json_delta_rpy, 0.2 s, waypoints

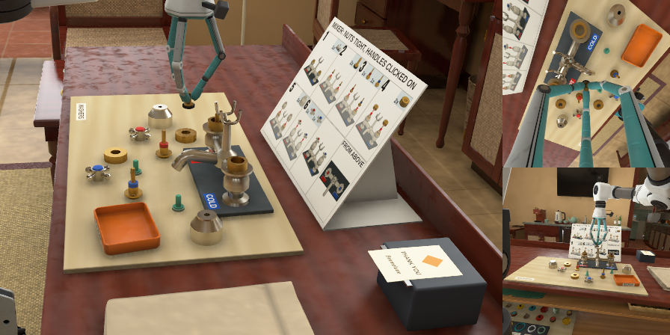R 584 -274 187, -1 0 -100, -99 11 1, 6, tips 0 -10 199, 8 5 200, -8 4 200. Base. Camera 298 -1375 626, 31 83 -45, 94 -33 6

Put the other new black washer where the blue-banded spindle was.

{"arm": {"position": {"x": 31.4, "y": -53.5, "z": 1.0}, "rotation": {"roll": -0.3, "pitch": -0.2, "yaw": 6.0}, "grip": 0.00, "thumb": {"thumb_x": 0.0, "thumb_y": 5.7, "thumb_z": -1.8}, "index": {"index_x": -7.4, "index_y": -4.6, "index_z": -3.1}, "middle": {"middle_x": 7.2, "middle_y": -4.6, "middle_z": -3.0}}, "base": {"forward": -0.2, "left": 0.0, "turn_left": 0.0}}
